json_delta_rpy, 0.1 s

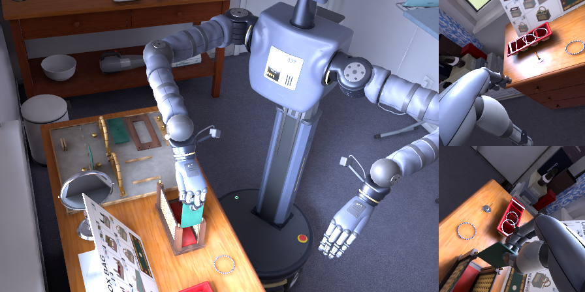R 622 52 218, 7 1 -100, 46 89 4, 0, tips 16 38 124, 24 53 125, 7 52 125, -10 42 58, -21 41 52. L 461 419 223, 0 0 -100, -99 17 0, 96, tips 15 12 123, 21 -106 124, 4 -106 125, -13 -107 122, -28 -104 102. Base. Camera 1311 552 1202, -63 -40 -67, -60 79 9

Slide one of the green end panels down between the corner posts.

{"right": {"position": {"x": 0.2, "y": -0.4, "z": -13.0}, "rotation": {"roll": 0.2, "pitch": 0.3, "yaw": 0.0}}}
